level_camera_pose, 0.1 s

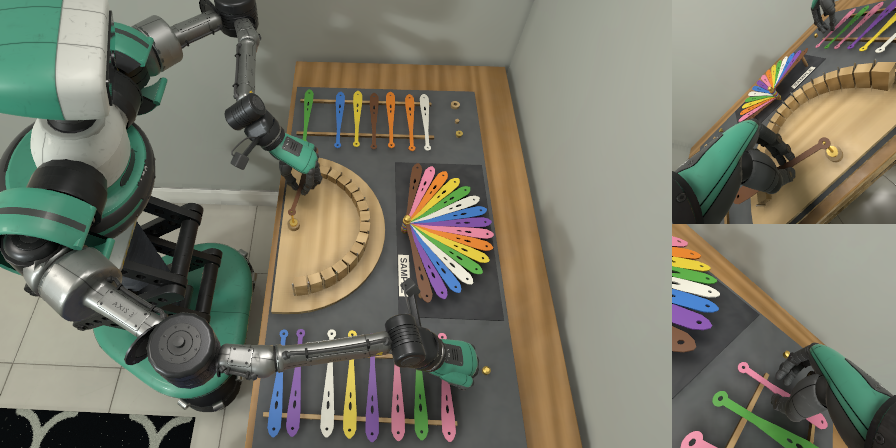R 205 924 251, -1 100 0, 100 1 -1, 20, tips 15 29 124, 24 65 125, 6 64 125, -10 40 66, -21 39 59. L -83 881 642, 0 100 -1, -97 1 23, 7, tips 14 -33 125, 24 -54 126, 6 -56 125, -10 -41 61, -22 -40 55. Base. Camera 1768, -1 85 53, 100 1 0
R551731313499600500600501499020t500500500i500500500m500500500r500500500l500500500 L479720411500600499403501523007t500500500i500500500m500500500r500500500l500500500 B500500500

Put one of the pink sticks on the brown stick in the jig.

R552732312499600500600501499020i500500499 L479723411500600500402500522000t500493498i499503499m500504498l500501500
